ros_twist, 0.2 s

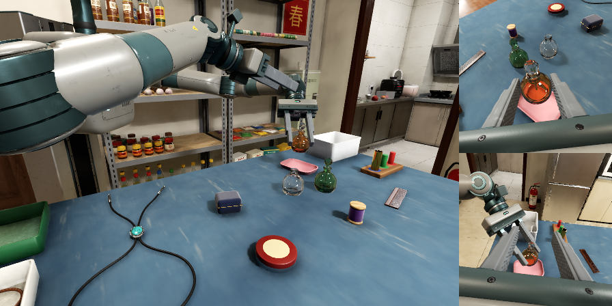R 681 -108 265, 74 56 -37, 60 -80 -2, 60. L 752 -54 95, 3 -80 -60, -100 -4 0, 53. Camera 615 -776 299, -11 94 -33, 99 12 0

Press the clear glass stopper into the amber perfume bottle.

right_twist: {linear: {x: -0.015, y: -0.013, z: 0.011}, angular: {x: 0.00, y: 0.00, z: 0.00}}
right_gripper: {position: 0.060}
left_twist: {linear: {x: -0.003, y: 0.005, z: -0.114}, angular: {x: -0.01, y: 0.01, z: -0.18}}
left_gripper: {position: 0.040}
